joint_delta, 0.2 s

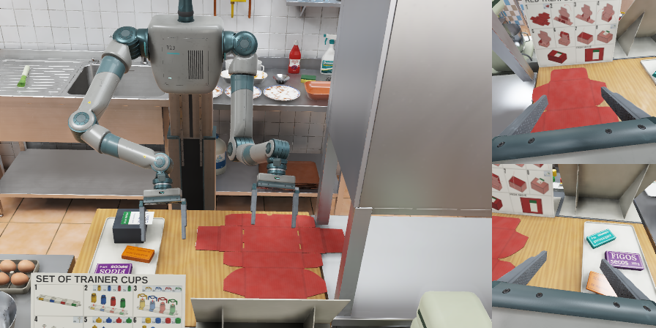R joints 62 20 -90 87 19 -65 86, 761 -36 118, 70 6 -71, 0 -100 -9, 128. L joints 29 -2 21 98 7 -84 -18, 761 341 185, 70 -6 -71, 0 -100 9, 128. Torso joints 927. Base. Camera 2126 184 1264, -85 3 -53, 2 100 3

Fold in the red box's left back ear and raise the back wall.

R500504500506499498502500 L498498498506499497501500 B518548499
